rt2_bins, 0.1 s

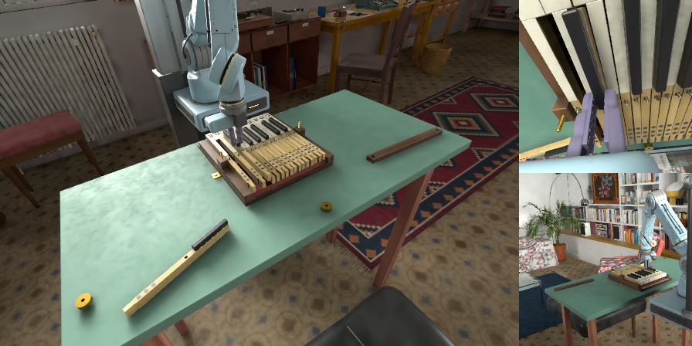R 491 -95 79, 2 0 -100, 1 100 0, 10. Base. Camera 1089 -361 479, -68 37 -63, 53 85 -8

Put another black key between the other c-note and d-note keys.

0 128 128 126 128 128 128 254 128 128 128
